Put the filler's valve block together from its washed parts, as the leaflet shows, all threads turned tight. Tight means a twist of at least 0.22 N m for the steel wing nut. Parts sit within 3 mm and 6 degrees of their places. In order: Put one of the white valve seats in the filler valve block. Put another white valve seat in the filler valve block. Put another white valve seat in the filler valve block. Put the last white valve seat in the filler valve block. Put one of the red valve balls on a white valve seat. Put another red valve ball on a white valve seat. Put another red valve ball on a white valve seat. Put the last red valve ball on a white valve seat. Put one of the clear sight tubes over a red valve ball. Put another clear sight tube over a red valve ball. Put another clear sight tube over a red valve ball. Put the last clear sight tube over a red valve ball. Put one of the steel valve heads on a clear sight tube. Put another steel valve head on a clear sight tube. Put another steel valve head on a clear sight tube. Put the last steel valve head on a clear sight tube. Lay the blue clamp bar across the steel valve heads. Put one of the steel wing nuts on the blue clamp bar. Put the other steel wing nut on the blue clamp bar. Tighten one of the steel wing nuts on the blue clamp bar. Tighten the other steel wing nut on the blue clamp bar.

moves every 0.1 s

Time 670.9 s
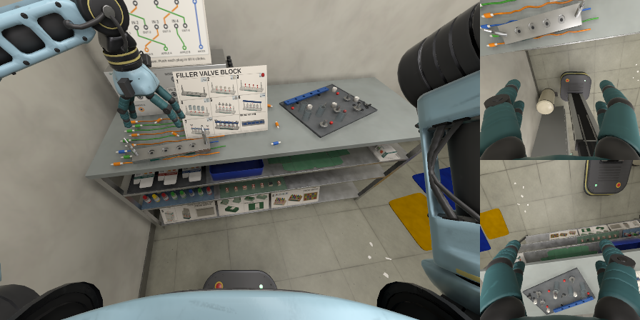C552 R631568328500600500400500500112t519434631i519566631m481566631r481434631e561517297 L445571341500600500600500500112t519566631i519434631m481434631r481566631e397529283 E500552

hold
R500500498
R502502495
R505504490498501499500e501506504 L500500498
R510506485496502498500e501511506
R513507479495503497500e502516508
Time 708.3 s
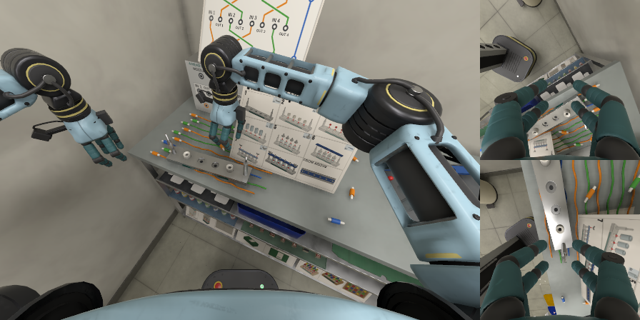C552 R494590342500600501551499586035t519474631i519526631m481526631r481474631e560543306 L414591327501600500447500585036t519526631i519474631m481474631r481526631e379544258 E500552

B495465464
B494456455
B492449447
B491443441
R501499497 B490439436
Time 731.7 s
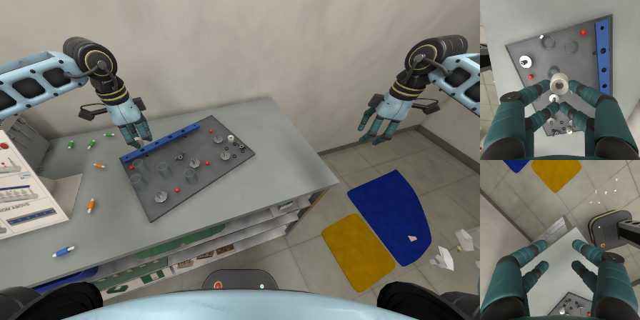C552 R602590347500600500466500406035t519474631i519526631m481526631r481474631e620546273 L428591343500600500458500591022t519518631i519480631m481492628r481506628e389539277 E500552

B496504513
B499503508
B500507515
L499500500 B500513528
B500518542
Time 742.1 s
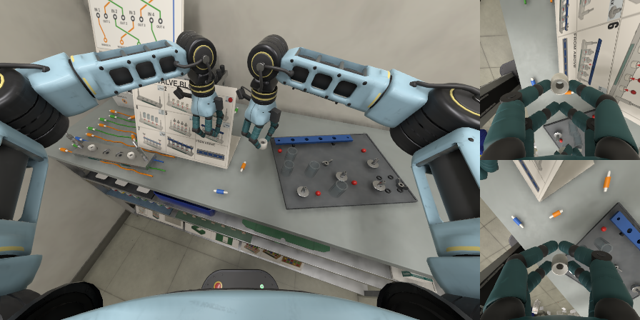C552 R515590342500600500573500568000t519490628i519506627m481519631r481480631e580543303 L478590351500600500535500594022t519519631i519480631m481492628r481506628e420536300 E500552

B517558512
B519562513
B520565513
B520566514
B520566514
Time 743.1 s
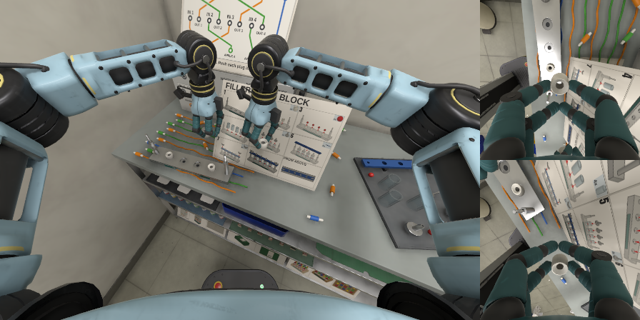C552 R516590342500600500573500568000t519490628i519506627m481519631r481480631e581543302 L479590350500600500535500594022t519519631i519480631m481492628r481506628e421536300 E500552

L502499498 B514548510
B512542509
B511535507
B509528505
B506520504
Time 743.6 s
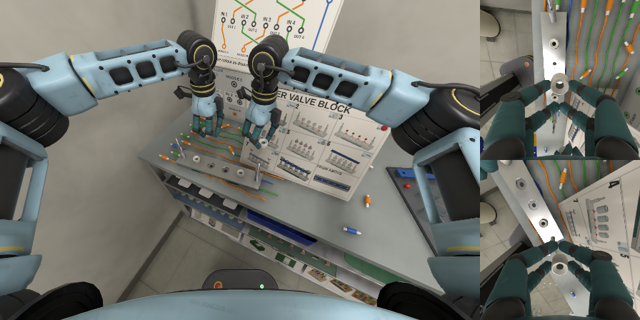C552 R516590342500600500573500568000t519490628i519506627m481519631r481480631e582543302 L479590350500600500535500594022t519519631i519480631m481492628r481506628e422536300 E500552

B503511503
hold
hold
hold
hold
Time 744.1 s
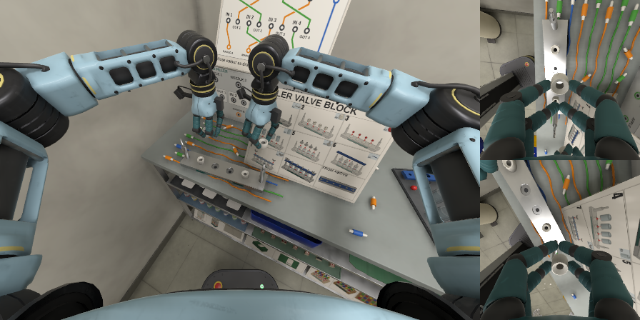C552 R516590342500600500573500568000t519490628i519506627m481519631r481480631e580543303 L479590350500600500535500594022t519519631i519480631m481492628r481506628e420536300 E500552

hold
hold
hold
hold
hold
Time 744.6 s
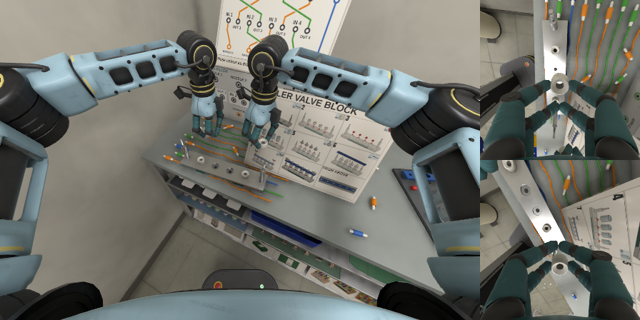C552 R516590342500600500573500568000t519490628i519506627m481519631r481480631e581543302 L479590350500600500535500594022t519519631i519480631m481492628r481506628e420536300 E500552

hold
hold
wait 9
L503510494
L506522489
L507536485
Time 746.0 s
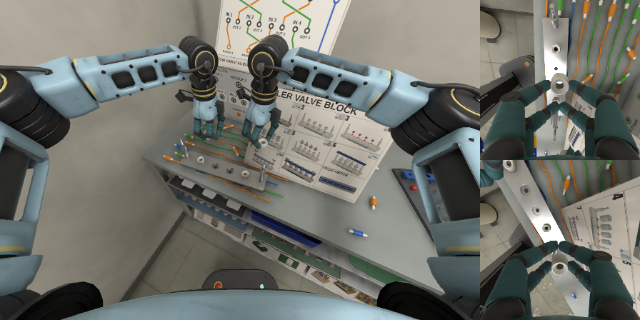C552 R516590342500600500573500568000t519490628i519506627m481519631r481480631e581543302 L480594349500600500535500594022t519519631i519480631m481492628r481506628e420537300 E500552

L507545485
L506551488
L504553492
L502548496
L500542498
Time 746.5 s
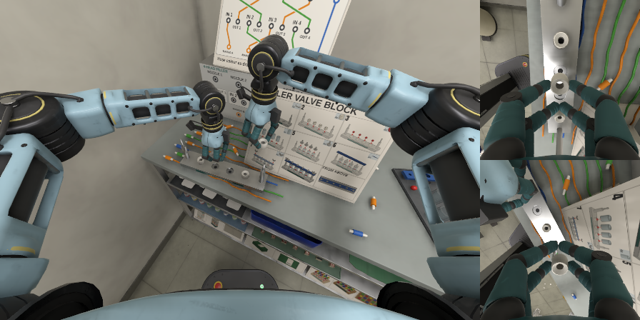C552 R516590342500600500573500568000t519490628i519506627m481519631r481480631e581543302 L482616345500600500535501594022t519519631i519480631m481492628r481506628e420547302 E500552

L500532499
L500523498
L500512498
hold
hold
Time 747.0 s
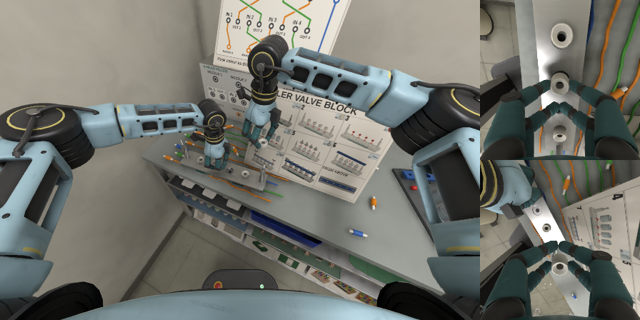C552 R516590342500600500573500568000t519490628i519506627m481519631r481480631e581543302 L482626345500600500535500594022t519519631i519480631m481492628r481506628e421551302 E500552

hold
hold
L500502500
L499504500
L499506500
L500506499
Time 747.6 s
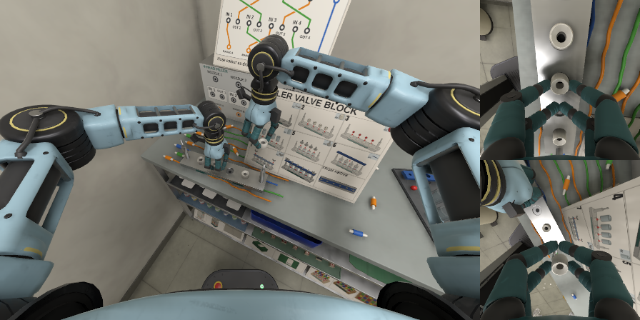C552 R516590342500600500573500568000t519490628i519506627m481519631r481480631e581543302 L482628345500600500535500594022t519519631i519480631m481492628r481506628e421552302 E500552

L500504499
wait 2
Lt500494498i500508497m500501499r500499499
Lt500499500i500501500m500501500r500499500
Lt500502500i500498500m500498500r500502500
Lt500504500i500497500m500496500r500504500
Lt500508500i500493500m500489501r500512501
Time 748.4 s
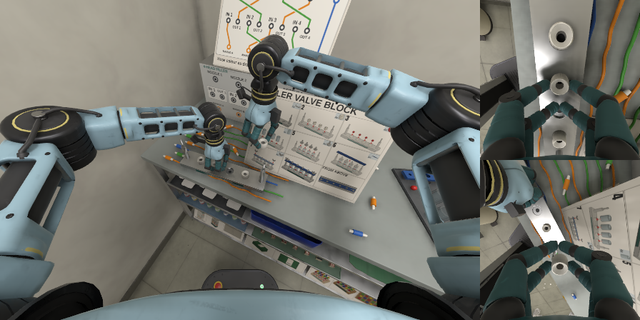C552 R516590342500600500573500568000t519490628i519506627m481519631r481480631e581543302 L482629345500600500535500594027t519521631i519478631m481491628r481508628e421553302 E500552

Lt500507500i500493500m500487503r500515503
Lt500503500i500497500m500488503r500514503
Lm500491502
Lr500506501
hold
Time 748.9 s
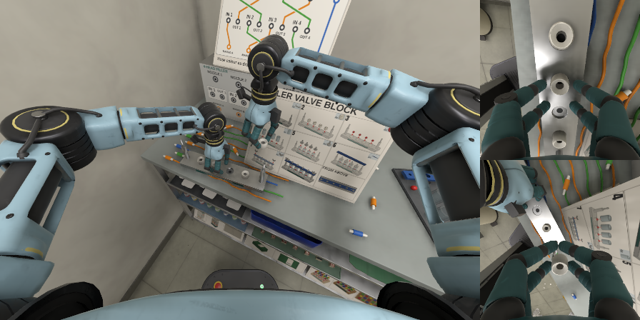C552 R516590342500600500573500568000t519490628i519506627m481519631r481480631e581543302 L482629345500600500535500594037t519526631i519473631m481476631r481524631e421553302 E500552

Lm500498501
hold
Lm500499500
hold
L500498499
R502499499 L500494499
R504499498 L500488499
R506499498 L500483499
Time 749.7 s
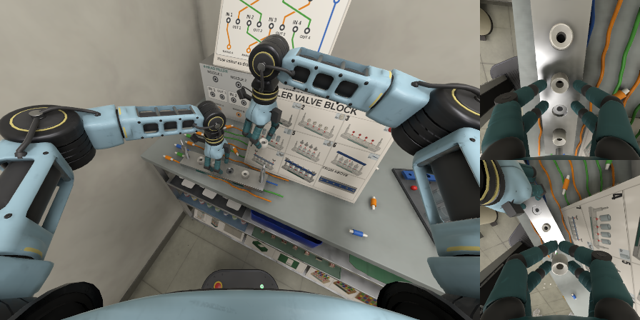C552 R516590342500600500573500568000t519490628i519506627m481519631r481480631e581543302 L482627345500600500535500594037t519526631i519473631m481474631r481525631e421552302 E500552

R506500498 L501474499
R506500499 L501459498
R499500499500504500500 L500446498e499474498
R485499499500515500500 L499438499
R468499499500528500500 L492438503
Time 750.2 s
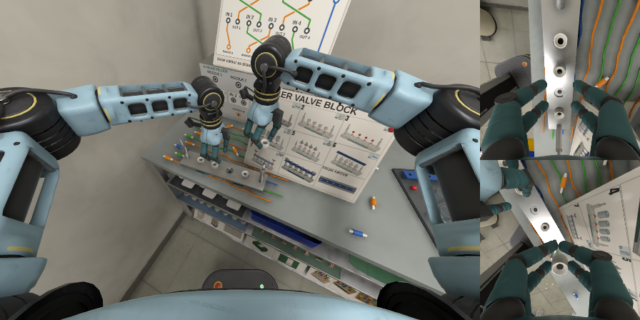C552 R516590342500600500578500563000t519490628i519506627m481519631r481480631e581543302 L482608345500600500535499594037t519526631i519473631m481474631r481526631e419543301 E500552

R453499500500541500500 L474446513
R446500500501546500500 L458459522
R451500499501543500500 L453474528
R462500499501533500500 L460486526500500501500
R476499500501519500500 L475494519
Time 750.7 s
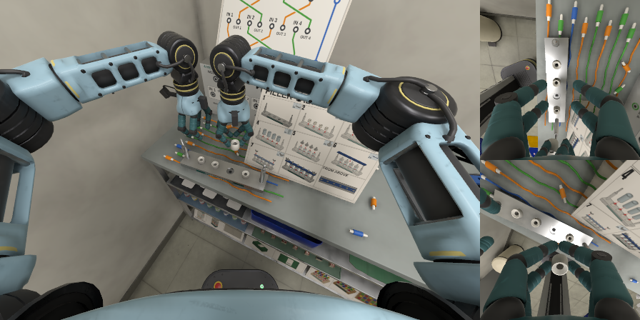C552 R496590342500600500600500506000t519490628i519506627m481519631r481480631e563542305 L467591354501600500535500594037t519526631i519473631m481474631r481526631e415538298 E500552

R487499501 L489497511
R495499500 L497498505
L500499501
R500499499500500501500
hold
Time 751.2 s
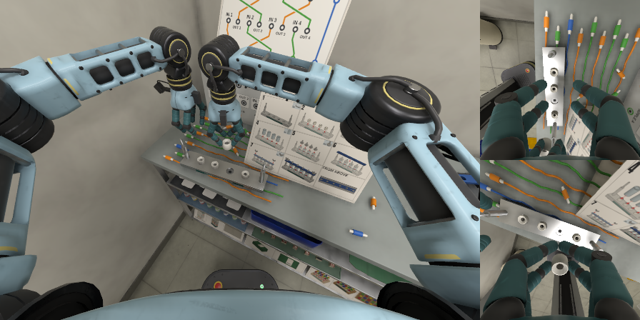C552 R492590343500600500600500499000t519490628i519506627m481519631r481481631e558542305 L463590358500600500535500594037t519526631i519473631m481474631r481526631e415538298 E500552

R501500499
hold
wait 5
R502499499 L501499499
L502499499
hold
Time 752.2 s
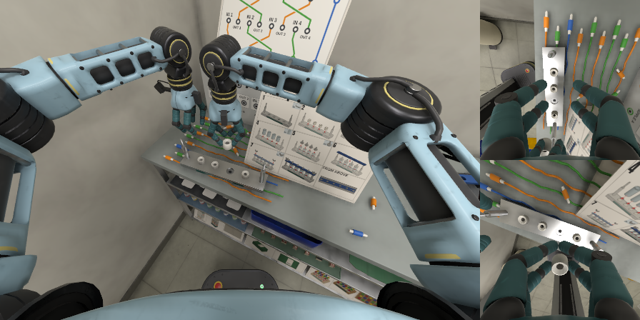C552 R492590343500600500600500499000t519490628i519506627m481519631r481481631e559542305 L463590358500600500535500594037t519526631i519473631m481474631r481526631e415538298 E500552

hold
hold
R501511501
R501524503500500499500
R501538505
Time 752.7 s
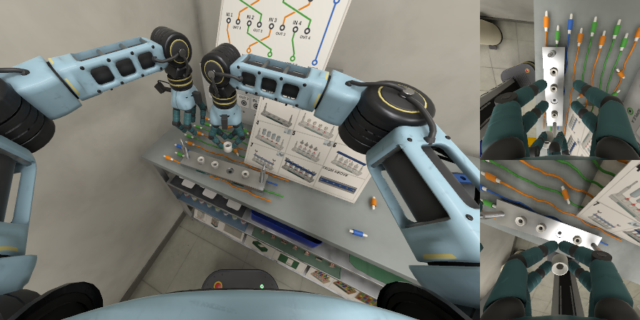C552 R492596344500600500600500499000t519490628i519506627m481519631r481481631e559544306 L463590358500600500535500594037t519526631i519473631m481474631r481526631e415538298 E500552

R501546506
R501552504
R501552501
R501548499
R501541499
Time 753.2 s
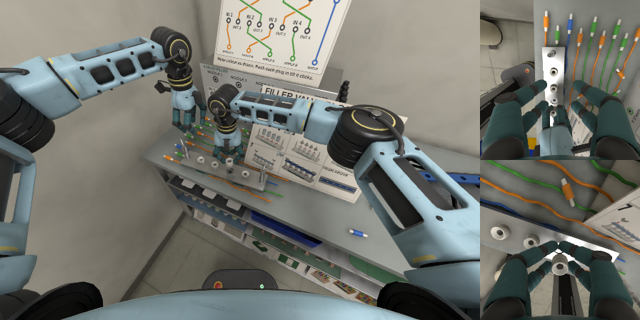C552 R492619346501600499600499499000t519490628i519506627m481519631r481481631e557554306 L463590358500600500535500594037t519526631i519473631m481474631r481526631e415538298 E500552

R501531499
R501522499
R501512499
hold
hold
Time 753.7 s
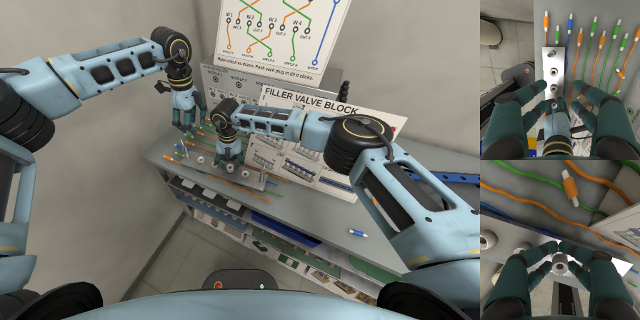C552 R492626346501600500600499499000t519490628i519506627m481519631r481481631e556559305 L463590358500600500535500594037t519526631i519473631m481474631r481526631e415538298 E500552

hold
hold
R500502498501501501500
R500504498
R500506498
R501506499
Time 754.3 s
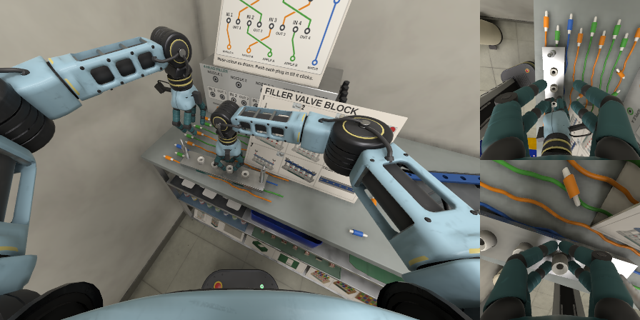C552 R492628346500600500600500498000t519490628i519506627m481519631r481481631e557560305 L463590358500600500535500594037t519526631i519473631m481474631r481526631e415538298 E500552

R501504499
hold
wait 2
Rt500498501i500503501m500491497r500509497
Rt500491502i500511503m500498499r500502499
Rt500486503i500518504m500505500r500495500
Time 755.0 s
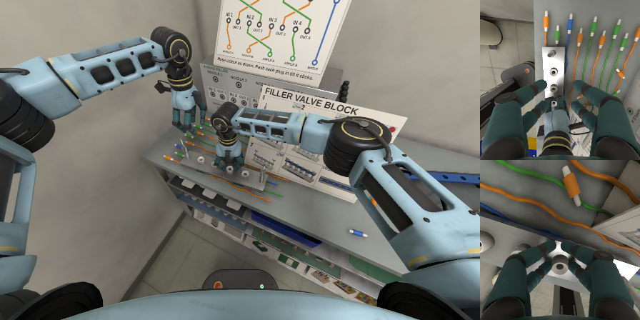C552 R492629346500600501600500498010t519485630i519511629m481520631r481480631e556560305 L463590358500600500535500594037t519526631i519473631m481474631r481526631e415538298 E500552

Rt500487502i500517503m500507500r500494500
Rm500507501r500494501
hold
Rm500502500r500499500
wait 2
R501494499 Lt500494500i500505500m500505500r500495500
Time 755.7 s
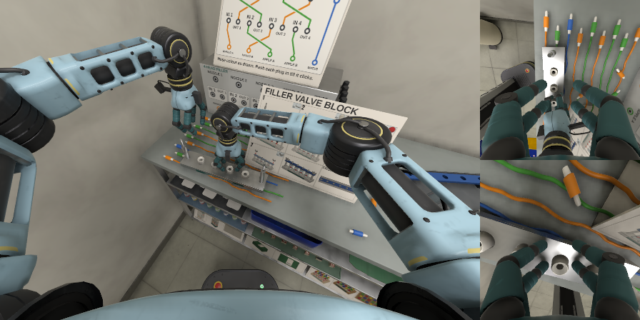C552 R492629346500600501600500498035t519474631i519525631m481526631r481474631e557560305 L463590358500600500535500594037t519526631i519473631m481474631r481526631e415538298 E500552

R501488499
R501481499 Li500506500r500495500
R501474499499500500500 L501499498500500499500t500497499i500504499m500503499r500496499
R501458499 Lt500494498i500509497m500508498r500491498
R501442498t500505500i500496500m500495500r500504500 Lt500499500i500501500m500501500r500499500
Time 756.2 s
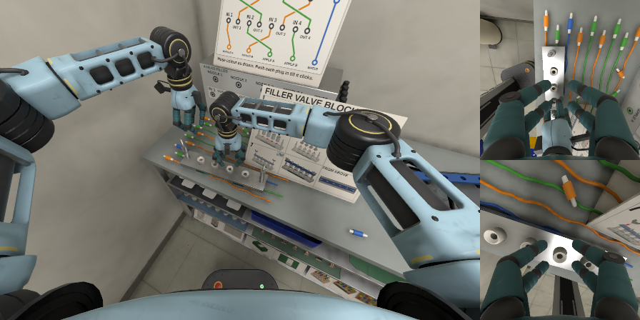C552 R492621346500600500600500498035t519474631i519525631m481526631r481474631e558556306 L463590358500600500535500594024t519520631i519480631m481479630r481520631e414538298 E500552

R504432497 Lt500501501r500502501
R511432495500498500500t500505500i500496500r500504500 Lt500503501r500504501
R531447489500488500500t500502500
R551466483500475500500t500505498i500493498m500493498r500507498 L503499498
R566482478499461500500t500502500i500498500m500498500r500502500 L514499493500494501500
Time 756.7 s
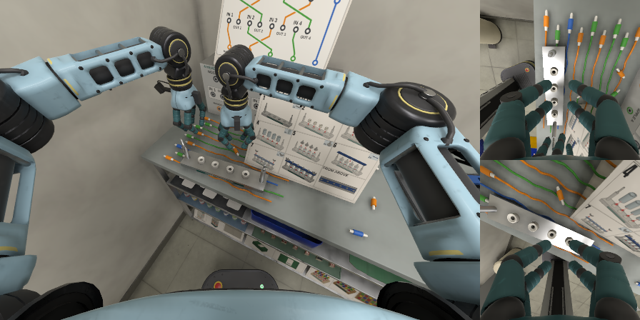C552 R502594343499600501599501512024t519481631i519520631m481521631r481479630e570544305 L464590357501600500535500594023t519520631i519480631m481480631r481520631e415538298 E500552

R572492476499451499500t500504499i500494499m500494499r500506499 L528499487500487501500
R573496476499446499500t500498501i500502501m500502501r500498501 L544499479500479500500
R571498476499444499500m500502501r500498501 L555499474500474500500
R568498476499443499500 L561499471500471500500
R563498478499444499500 L563500470500471500500e537491508
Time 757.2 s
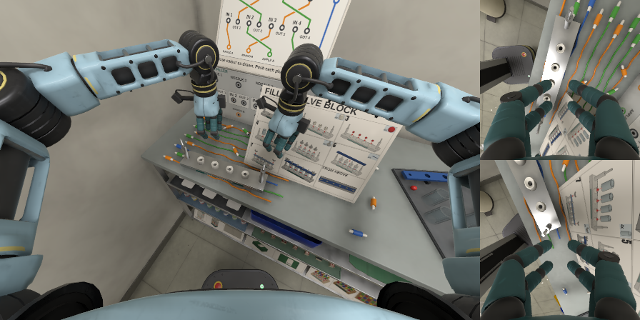C552 R533591333499600501559500581022t519481631i519519631m481520631r481481631e599546294 L483590349500600500504500600024t519520631i519480631m481480631r481520631e423536301 E500552

R550499482499451499500t500499500 L561500470500470499500
R536499487499460499500 L556500473500471499500
R520500492499475498500e512499488 L544499478500474499500
L531499484500479499500
L516499491500487499500
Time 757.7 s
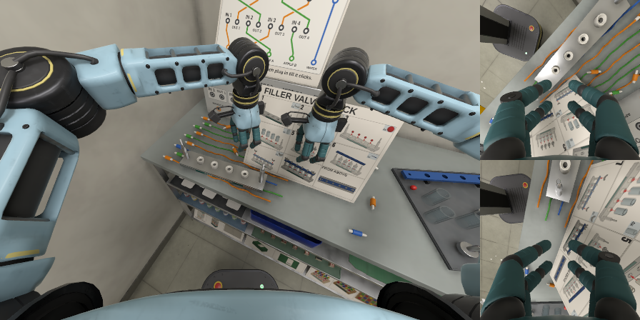C552 R548591328499600500509500600024t519480631i519520631m481520631r481480631e610547284 L506590338499600500463499593024t519520631i519480631m481480631r481520631e437532303 E500552

hold
hold
hold
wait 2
R498499499 L498500499
hold
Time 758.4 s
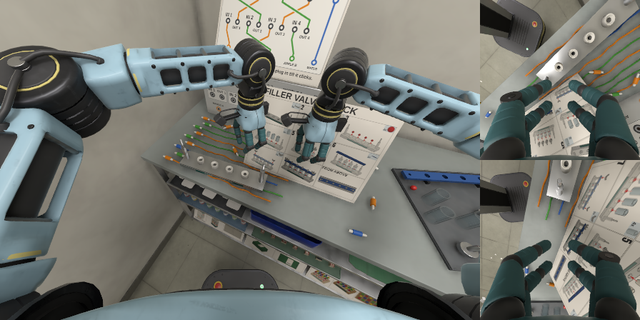C552 R548591328500600500509500600024t519480631i519520631m481520631r481480631e610547284 L508590338500600500458500591024t519520631i519480631m481480631r481520631e439532303 E500552

hold
L498499499
hold
hold
hold
B500498499
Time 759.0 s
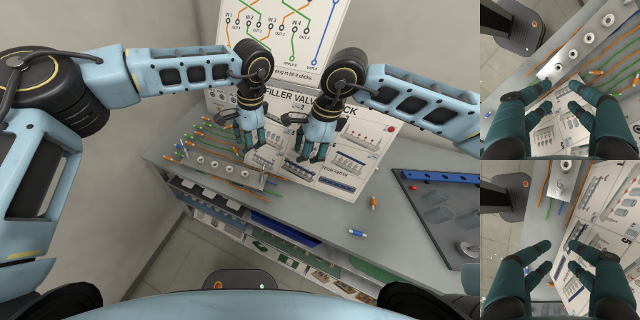C552 R548591328500600500509500600024t519480631i519520631m481520631r481480631e610547285 L507590338500600500458500591024t519520631i519480631m481480631r481520631e439532303 E500552

B499494496
B498487492
B497479488
R503500498500500501500 B496472483
B495466479
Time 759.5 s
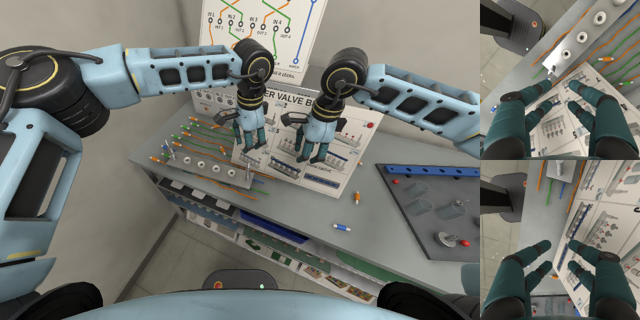C552 R548591328500600500509500600024t519480631i519520631m481520631r481480631e608547286 L507590337500600500458500591024t519520631i519480631m481480631r481520631e437532303 E500552

B494460476
B493454473
B492450469
B491446467
B491442465
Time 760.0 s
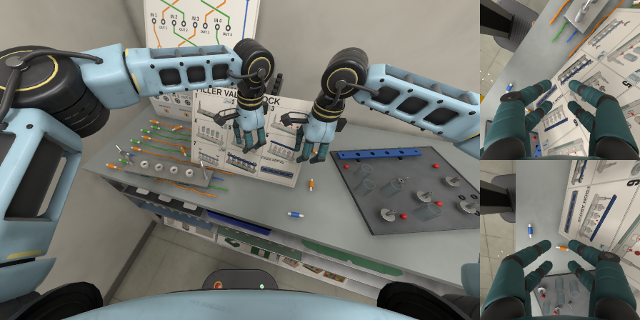C552 R548591327499600500509500600024t519480631i519520631m481520631r481480631e606547286 L507590337500600500458500591024t519520631i519480631m481480631r481520631e435532302 E500552

B490440463
B490438462
B490437461
B489436461
B489437462
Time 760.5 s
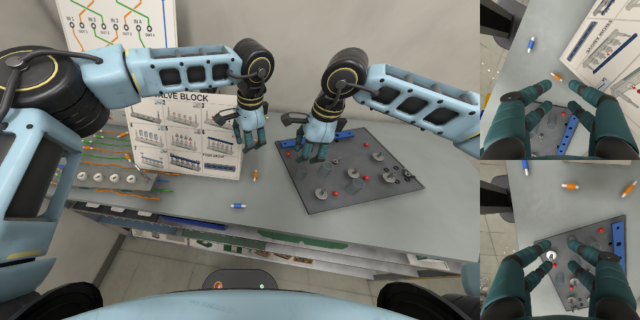C552 R548591327499600500509500600024t519480631i519520631m481520631r481480631e606547286 L507590337500600500458500591024t519520631i519480631m481480631r481520631e434532302 E500552

B490438463
B491441463
B491444465
B491447468
B492451471
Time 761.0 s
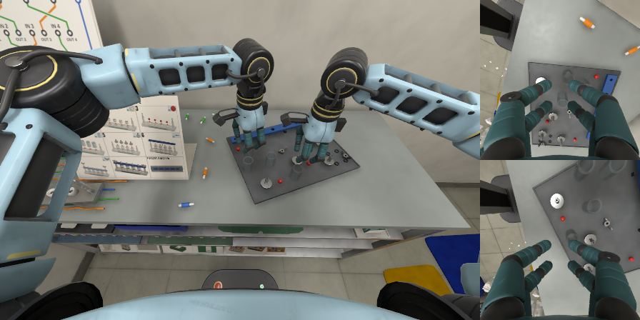C552 R547591328499600500509500600024t519480631i519520631m481520631r481480631e606547286 L507590337500600500458500591024t519520631i519480631m481480631r481520631e434532302 E500552

B493456473
B494462477
B496468481
B497475484
B497482488
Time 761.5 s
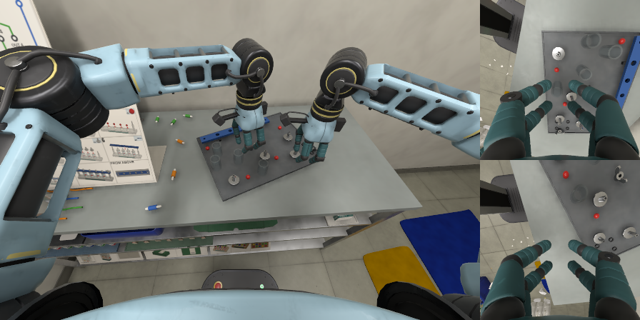C552 R547591328499600500509500600024t519480631i519520631m481520631r481480631e607547285 L507590338500600500458500591024t519520631i519480631m481480631r481520631e436532303 E500552

B498489493
B500495498
hold
hold
hold
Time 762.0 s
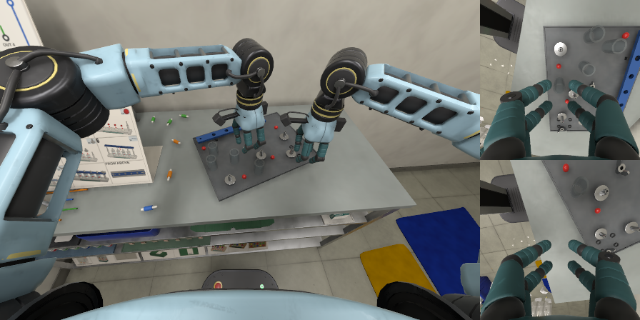C552 R548591328499600500509500600024t519480631i519520631m481520631r481480631e610547284 L507590338500600500458500591024t519520631i519480631m481480631r481520631e439532303 E500552

hold
hold
hold
hold
hold
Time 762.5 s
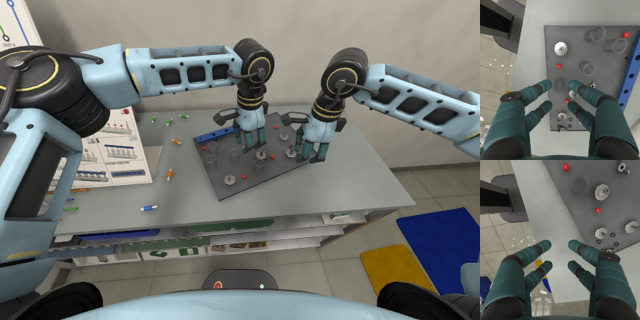C552 R548591328499600500509500600024t519480631i519520631m481520631r481480631e610547284 L507590338500600500458500591024t519520631i519480631m481480631r481520631e439532303 E500552

R500506507 L496514499
R501514517500501499500 L495531499
R497523529500503499500 L497547500
R492529539 L500554500
R488533545501503500500 L502548498
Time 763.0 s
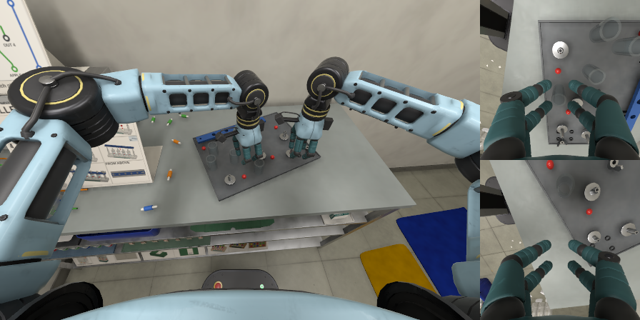C552 R547598337500600499511501599024t519480631i519520631m481520631r481480631e606549289 L507605338500600500458500591024t519520631i519480631m481480631r481520631e438539305 E500552

R486535546501503500500 L503537497
R486533543502504500500 L503521497
R486529537 L503508498
R487522528502503500500 L503501499
R489516519 L504499500
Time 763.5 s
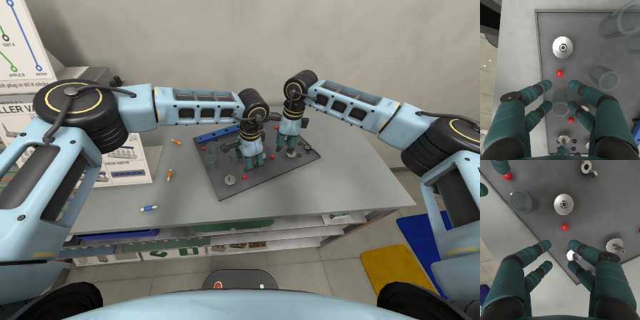C552 R541613356500600498517502599024t519480631i519520631m481520631r481480631e592555298 L509615337500600500458500591024t519520631i519480631m481480631r481520631e441543305 E500552

R493508510
R496503504
hold
hold
hold
hold
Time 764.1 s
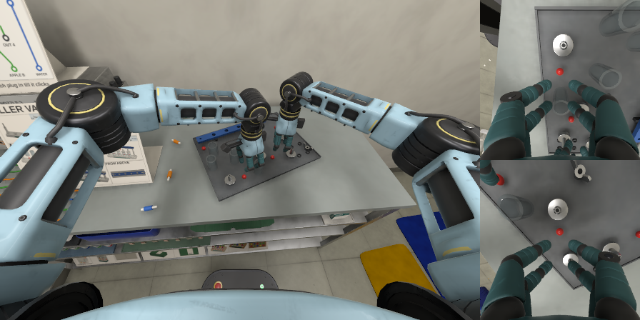C552 R539615359500600500517500599024t519480631i519520631m481520631r481480631e589556300 L509615338500600500458500591024t519520631i519480631m481480631r481520631e441544305 E500552

hold
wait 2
R500511498 L498511499502498495500
R500523498500501499500 L498522499505497489500
R500531498 L497530498507497486500
R499532499 L497531498507497486500
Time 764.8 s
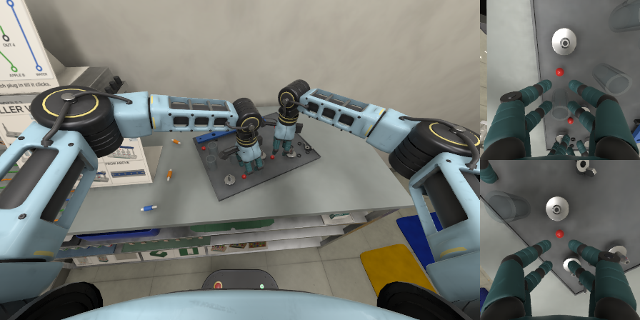C552 R539621358500600499518500598024t519480631i519520631m481520631r481480631e588559300 L509621338510599505455500590024t519520631i519480631m481480631r481520631e435547305 E500552

R500530499501500500500 L498528498505498490500
R500526499 L499524498
R500517499 L500515498
R500509499t500505500i500495500m500495500r500505500 L500508498t500495500i500505500m500504500r500495500
R500503499 L500504499
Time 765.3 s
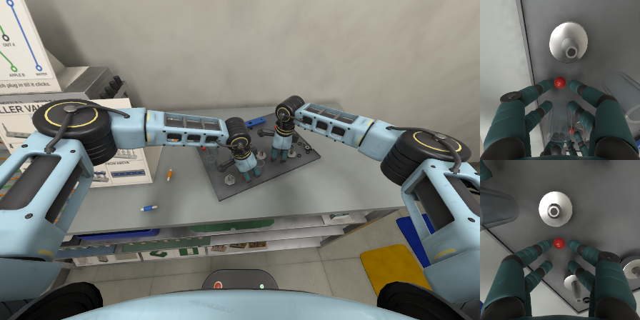C552 R540632359500600500518500598024t519480631i519520631m481520631r481480631e587563300 L509631338518598510454500589023t519520631i519480631m481480631r481520631e432551305 E500552

R500501498t500505500m500495500r500505500 Lt500495500i500505500
Rt500505500i500495500m500495500r500505500 L499501499t500495500i500505500m500504500r500495500
Rt500501500i500499500m500499500r500501500 Lt500499500i500501500m500504500r500495500
R500500499t500502499i500495498m500496498r500504498
Lt500497499i500504499m500501500r500499500
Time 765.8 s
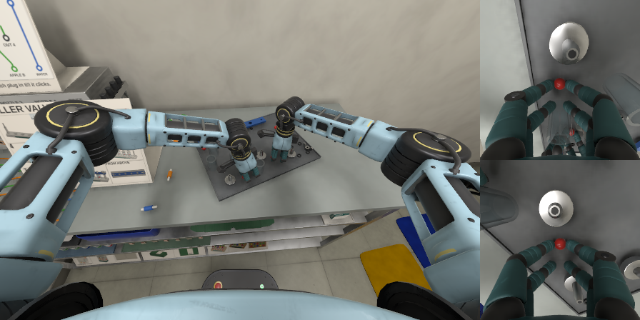C552 R540632359500600500518500598014t519485631i519516631m481513631r481487631e587563300 L509631338518598510454500589015t519515632i519484632m481487631r481512631e432552305 E500552

Rt500504499i500493498m500495499r500505499 Lt500495499i500507498m500503499r500497499
Ri500494499 L500500499
Rr500502500
hold
Lt500495498r500499499
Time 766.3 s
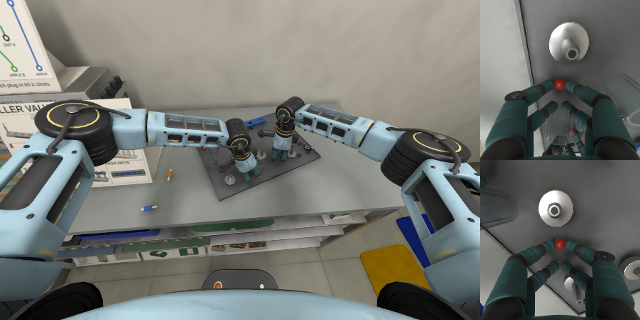C552 R540632359500600500518500598013t519486631i519515631m481509630r481491630e587563300 L509631338518598510454500589013t519514632i519485631m481489630r481510630e432552305 E500552

R499498499 L500498499
R499487499 L500487499499500500500
R499473499 L500473499499500501500
R500455498 L499456499499500502500
R500447497500502500500 L500447499499502502500
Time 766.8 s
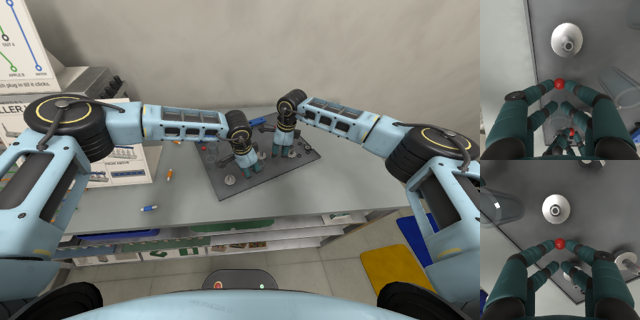C552 R540624358500600500518499598013t519485631i519515632m481509630r481491630e588560299 L509623337517598509454500589013t519514631i519484632m481489630r481509629e431548305 E500552

R501453494500514501500 L500453498499513502500
R502467491499528500500 L499464499499527502500
R503476490499543500500 L499474500499542502500
R504480490499554500500e507489497 L500477500500553502500
R504480489500560500500 L500477499501559502500
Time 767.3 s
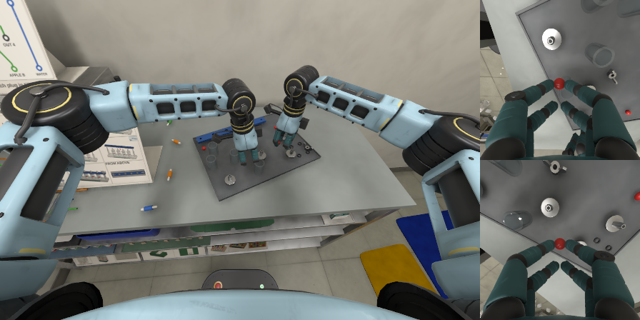C552 R541608355500600500561500579013t519485631i519515632m481509630r481491630e592553298 L509607338516599500498500600013t519514631i519484632m481489630r481509629e432543304 E500552

R504481487500563500500 L500477498501561502500
R503482485500563500500 L501479498501562502500
R504484483499563500500 L502481499502562502500
R503485482499563500500 L503482499503562501500
R503485482500563500500 L502482499503562501500
